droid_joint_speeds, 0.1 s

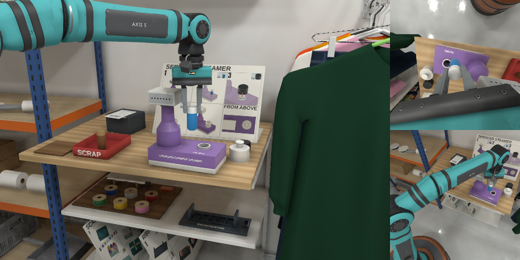R joints 4 11 84 0 86 -50, 766 -54 191, -1 1 -100, -71 70 1, 28. Camera 30 -729 443, 71 64 -30, 67 -75 -1

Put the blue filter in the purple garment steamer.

[0.01, 0.13, -0.06, 0.00, -0.07, -0.01, 0.83]
